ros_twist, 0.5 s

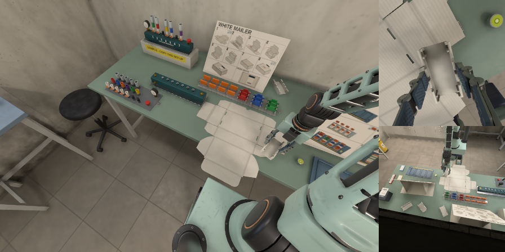R 399 -41 86, -1 1 -100, -29 -96 -1, 55. Base. Camera -21 167 702, 45 25 -86, 48 -88 0

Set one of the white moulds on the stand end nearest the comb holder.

twist: {linear: {x: 0.006, y: -0.244, z: -0.001}, angular: {x: 0.01, y: 0.01, z: 0.25}}
gripper: {position: 0.048}
cmd_vel: {linear: {x: 0.000, y: 0.000}, angular: {z: 0.000}}
